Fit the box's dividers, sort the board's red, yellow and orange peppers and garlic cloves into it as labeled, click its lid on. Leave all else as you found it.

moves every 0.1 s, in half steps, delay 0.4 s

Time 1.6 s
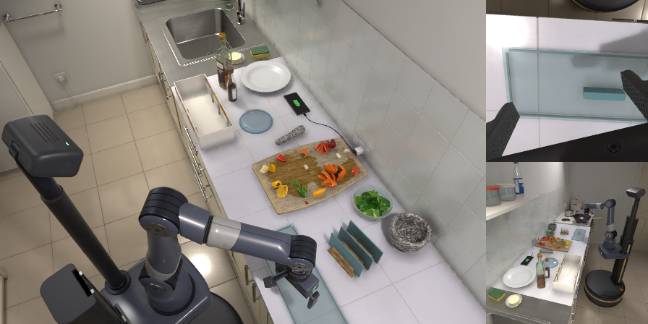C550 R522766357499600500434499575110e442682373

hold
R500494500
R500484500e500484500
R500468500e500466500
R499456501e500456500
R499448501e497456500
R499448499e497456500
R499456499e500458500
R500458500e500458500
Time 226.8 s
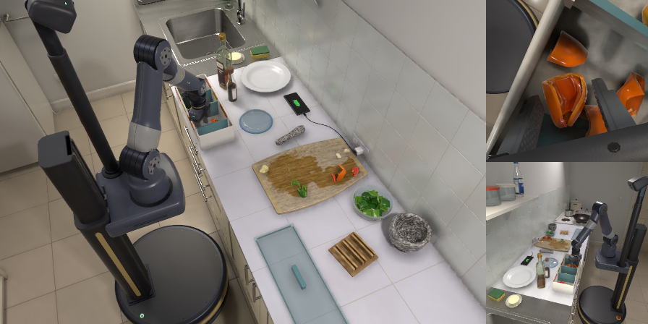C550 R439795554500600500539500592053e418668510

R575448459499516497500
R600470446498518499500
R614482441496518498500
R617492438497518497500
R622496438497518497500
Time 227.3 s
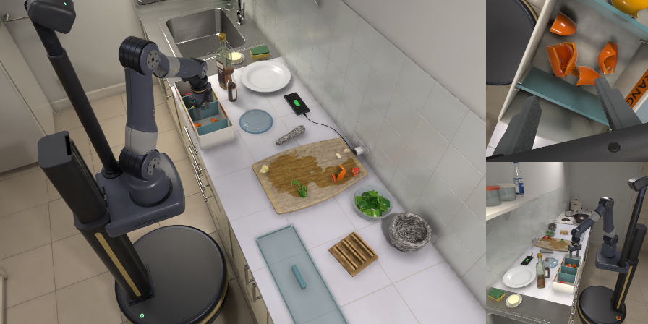C550 R446773551501600500543500590059e413660495

R622498438497518497500
R620500437497518497500
R620500437498518495500
R622502438498518495500
R620502437497518497500
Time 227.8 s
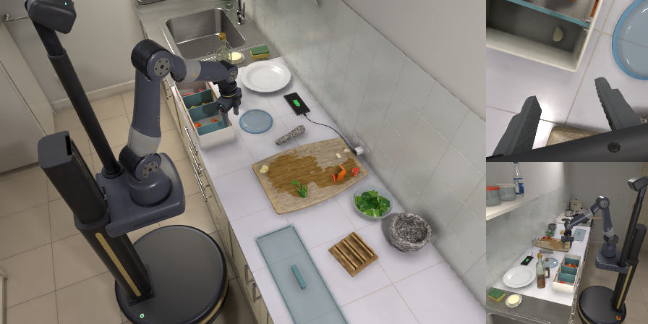C550 R477769536502600498558501582059e422661490

R620500437497518497500
R620500437498518495500
R619500439500518496500
R619502439500518496500
R619502439498518495500
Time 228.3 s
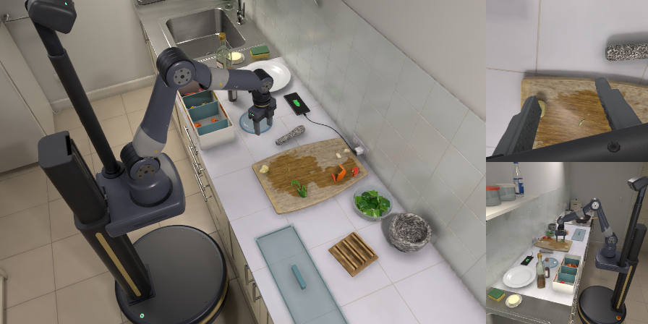C550 R509769519503600496571501571059e439667488

R619502439498516495500
R616504440500516496500
R611506442500516496500
R596506451497514497500
R573504463497512497500
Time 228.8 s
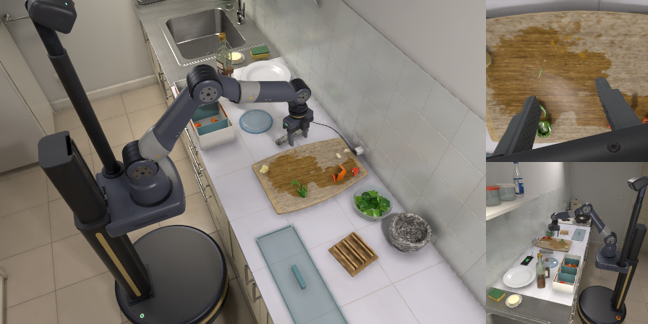C550 R545770501506600494582499557059e463684484

R546504475499508497500
R523502488501504498500
R505500498
hold
R498498499
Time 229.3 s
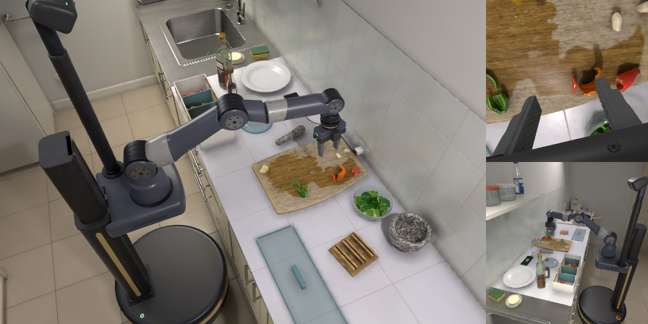C550 R567771490507599492588498547059e478705480

hold
hold
hold
hold
R496498500
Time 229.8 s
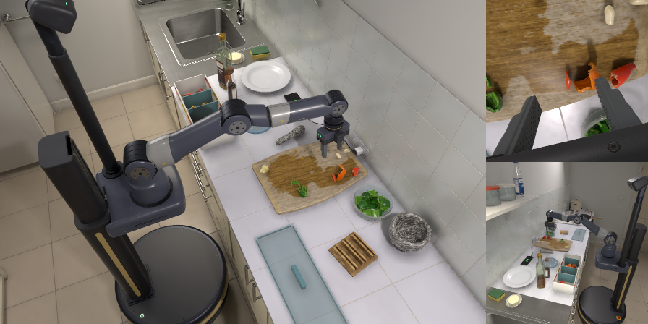C550 R569772489507599492589497546059e480711480

hold
R496498500
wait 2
R501514492501506498496
R505532483503512499500
R509554475504518502496
